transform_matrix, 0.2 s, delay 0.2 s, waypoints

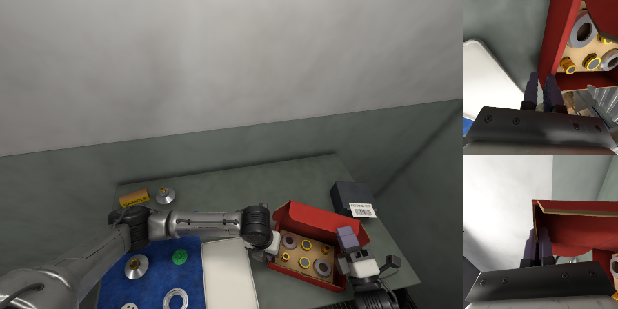R 584 -53 188, 63 74 24, 27 9 -96, 2. L 454 93 68, 9 -25 -96, 30 -92 27, 13. Base. Camera 222 48 768, 52 40 -76, 61 -79 0
right matrix: 0.730 0.266 0.630 0.584 -0.669 0.088 0.738 -0.053 0.141 -0.960 0.242 0.188; gripper: 0.002
left matrix: 0.951 0.299 0.085 0.454 0.310 -0.916 -0.254 0.093 0.002 0.268 -0.963 0.068; gripper: 0.013
base: 0.000 0.000 0.000

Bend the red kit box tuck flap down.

right matrix: 0.735 0.144 0.663 0.584 -0.674 0.053 0.737 -0.053 0.071 -0.988 0.136 0.194; gripper: 0.030
left matrix: 0.956 0.281 0.081 0.452 0.293 -0.924 -0.247 0.093 0.005 0.260 -0.966 0.065; gripper: 0.011
base: 0.000 0.000 -0.001
